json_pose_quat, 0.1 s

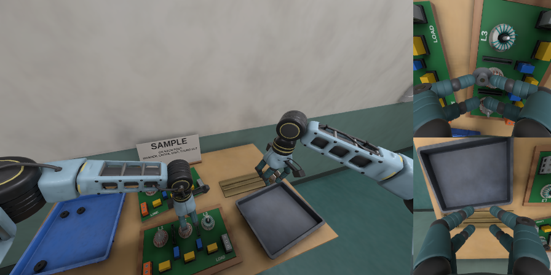R 415 -305 176, 0 0 -100, -9 100 0, 24, tips 19 -20 131, 19 20 131, -19 20 131, -19 -21 131. L 392 12 67, 0 1 -100, -97 -23 0, 19, tips 19 18 109, 19 -17 109, -19 -10 106, -19 10 106. Base. Camera 140 -18 589, 80 -15 -58, -19 -98 0
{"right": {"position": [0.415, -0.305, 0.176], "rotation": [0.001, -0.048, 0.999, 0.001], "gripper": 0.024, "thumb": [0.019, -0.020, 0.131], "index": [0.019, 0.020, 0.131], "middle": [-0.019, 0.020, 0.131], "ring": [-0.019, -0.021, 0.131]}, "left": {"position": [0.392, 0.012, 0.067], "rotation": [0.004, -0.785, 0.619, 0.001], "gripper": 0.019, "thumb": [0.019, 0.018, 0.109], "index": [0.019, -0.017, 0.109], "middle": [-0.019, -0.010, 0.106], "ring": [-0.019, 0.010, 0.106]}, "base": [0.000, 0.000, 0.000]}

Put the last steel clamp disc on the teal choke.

{"right": {"index": [0.019, 0.021, 0.131]}, "left": {"position": [0.373, -0.037, 0.060], "rotation": [0.001, -0.785, 0.619, -0.001], "gripper": 0.004, "thumb": [0.019, 0.013, 0.106], "index": [0.019, -0.009, 0.104], "middle": [-0.019, -0.011, 0.106], "ring": [-0.019, 0.009, 0.106]}}
